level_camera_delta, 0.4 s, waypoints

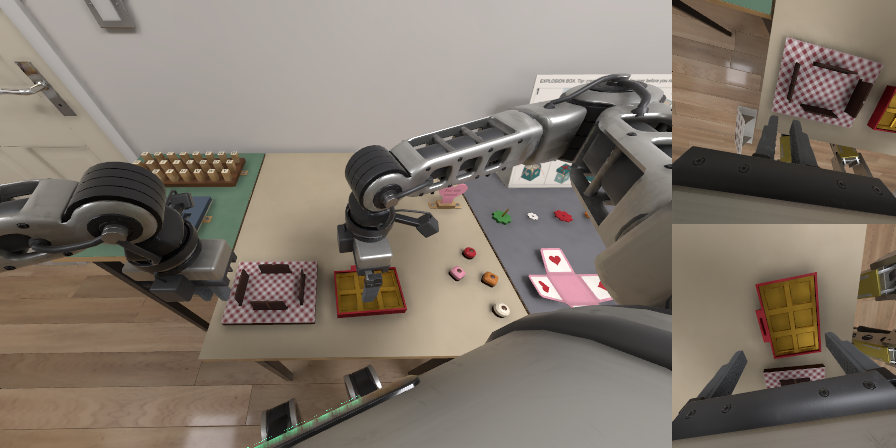R 48 379 212, 1 100 0, 13 0 -99, 109. L -200 358 151, 0 100 1, 100 0 1, 18. Base. Head -20 50. Camera 1266, 0 77 64, 100 0 0

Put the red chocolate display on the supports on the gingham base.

R477538481500506501501 L396478462499500500500 B500500500 E501500
